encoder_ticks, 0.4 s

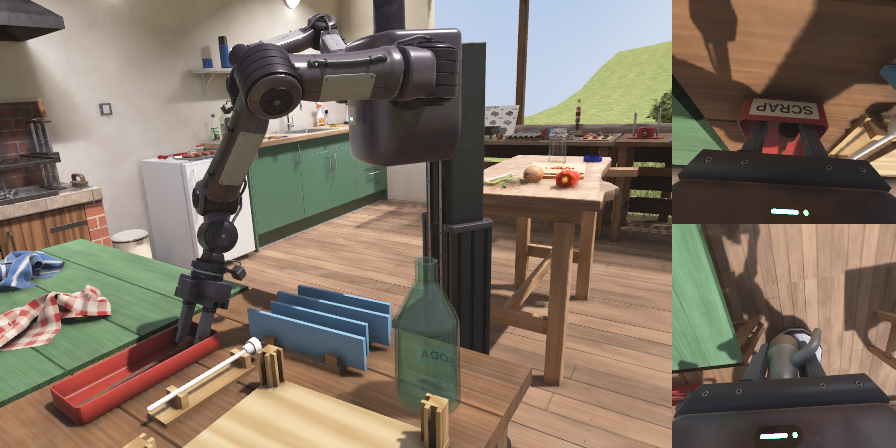R joints 6 124 -7 123 -69 28 0, 356 -410 1076, 0 1 -100, -83 -55 0, 42. L joints 93 9 -139 82 -52 -16 -158, 559 163 801, 37 28 -89, -59 81 1, 45. Torso joints 764. Base. Camera 491 1024 1239, -26 -93 -27, -96 28 -6
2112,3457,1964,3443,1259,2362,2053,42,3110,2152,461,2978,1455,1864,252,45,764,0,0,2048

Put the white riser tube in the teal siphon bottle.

2114,3458,1963,3443,1258,2362,2053,22,3127,2158,466,2996,1445,1867,255,45,764,0,0,2048
